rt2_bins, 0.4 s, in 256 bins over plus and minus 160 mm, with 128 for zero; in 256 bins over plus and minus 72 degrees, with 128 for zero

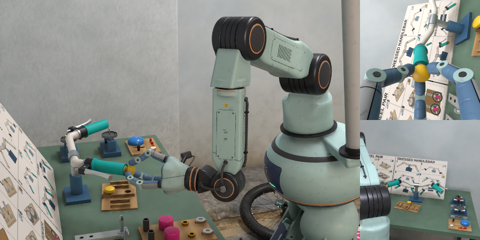R 497 178 152, 87 -49 0, 13 23 -96, 23, tips 0 -18 146, 18 10 146, -16 10 145. Base. Camera 575 1471 733, -15 -93 -33, -99 16 -1

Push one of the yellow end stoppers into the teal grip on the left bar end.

0 130 127 128 128 128 128 241 128 128 128 128 128 127 128 128 129 128 128 128
